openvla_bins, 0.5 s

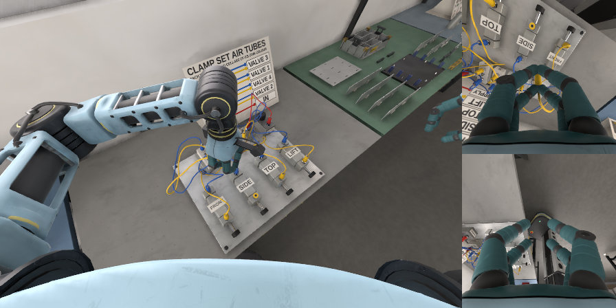R 554 -62 471, -12 60 79, 54 71 -45, 25, tips 19 -20 131, 19 21 131, -19 20 131, -19 -21 131. L -9 27 472, 6 56 83, -48 74 -46, 0, tips 19 3 132, 19 -7 133, -19 -7 132, -19 5 132. Base. Head 2 57. Camera 651, 0 -54 -84

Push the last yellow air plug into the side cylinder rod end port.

128 128 128 128 128 128 56 128 128 128 128 128 128 128 128 128 128 128 128 164 153 133 156 140 206 0 128 130 130 128 125 130 128 126 130 128 130 130 128 128 128 128 128
